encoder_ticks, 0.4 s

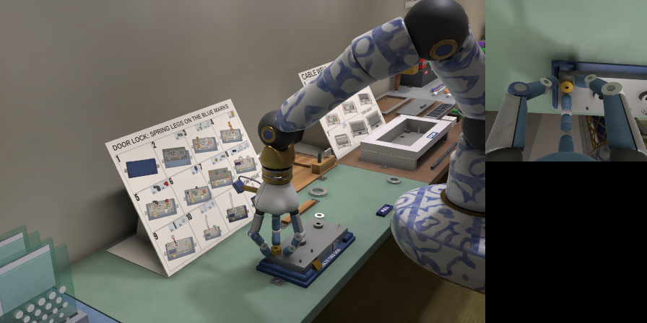R joints -73 47 -53 111 51 49 119, 425 240 874, 1 0 -100, -59 -81 0, 31, tips 0 -23 147, 21 12 146, -20 12 146. Torso joints 548. Base. Camera 71 1113 1426, 41 -84 -36, -90 -43 -2
1213,2587,1449,3307,2629,2602,3403,31,0,-23,147,21,12,146,-20,12,146,548,0,0,2048

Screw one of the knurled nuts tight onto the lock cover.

1257,2549,1517,3305,2555,2564,3077,31,0,-23,146,20,12,146,-20,12,146,548,0,0,2048
